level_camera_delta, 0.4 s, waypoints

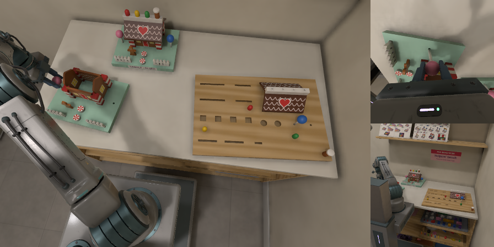R -541 707 445, 25 97 0, 0 0 100, 34. Base. Camera 797, 0 94 34, 100 0 0

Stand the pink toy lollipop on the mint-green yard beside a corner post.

R500506500500500500466 B500500500
